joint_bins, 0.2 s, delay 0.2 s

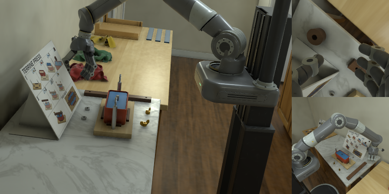R joints 27 55 -6 73 3 58 93, 678 -317 935, 14 10 -99, -86 -49 -17, 69, tips 0 -47 176, 30 45 178, 0 45 178, -30 45 178. Torso joints 839. Base. Camera 499 1676 1654, -7 -92 -38, -99 4 11

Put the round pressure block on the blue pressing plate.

124 146 125 96 124 143 132 116 128 128 128 128 128 128 128 128 128 128 128 128 128 128 128 128
